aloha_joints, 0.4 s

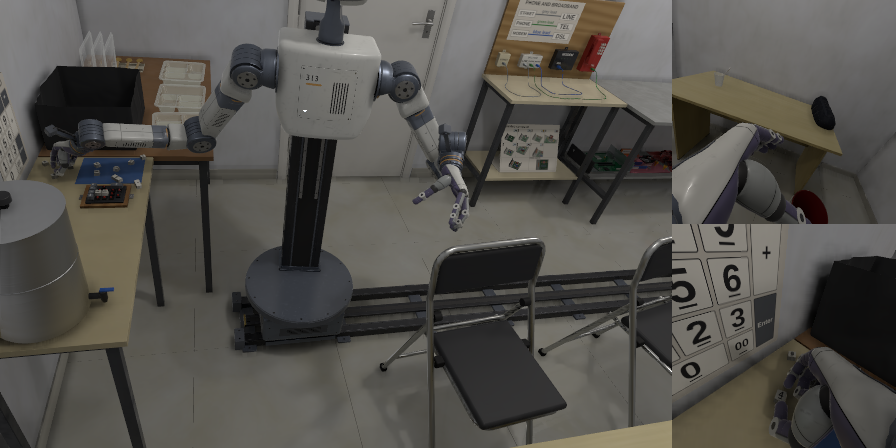R joints -20 25 72 84 -7 -69 93, 62 -830 26, 27 -41 -87, -83 -55 1, 9, tips 18 30 107, 18 64 108, 7 43 74, -10 40 66, -21 39 60. L joints -3 37 13 139 36 -67 77, 494 262 275, 52 -65 -56, -81 -58 -7, 96, tips 15 12 123, 21 -106 124, 4 -106 125, -13 -107 122, -28 -104 102. Torso joints 681. Base. Camera 1414 -154 955, -77 15 -62, 8 99 13
[-0.047, 0.638, 0.226, 2.429, 0.635, -1.172, 1.345, 1.00, 0.015, 0.012, 0.123, 0.021, -0.106, 0.124, 0.004, -0.106, 0.125, -0.013, -0.107, 0.122, -0.028, -0.104, 0.102, -0.354, 0.437, 1.259, 1.465, -0.124, -1.204, 1.624, 0.09, 0.018, 0.030, 0.107, 0.018, 0.064, 0.108, 0.007, 0.043, 0.074, -0.010, 0.040, 0.066, -0.021, 0.039, 0.060, 0.681, 0.000, 0.000, 0.000]

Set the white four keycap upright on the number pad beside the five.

[-0.046, 0.638, 0.225, 2.429, 0.633, -1.173, 1.346, 1.00, 0.015, 0.012, 0.123, 0.021, -0.106, 0.124, 0.004, -0.106, 0.125, -0.013, -0.107, 0.122, -0.028, -0.104, 0.102, -0.354, 0.435, 1.259, 1.441, -0.121, -1.169, 1.623, 0.09, 0.017, 0.030, 0.107, 0.017, 0.064, 0.108, 0.007, 0.043, 0.073, -0.010, 0.040, 0.066, -0.021, 0.040, 0.059, 0.681, 0.000, 0.000, 0.000]
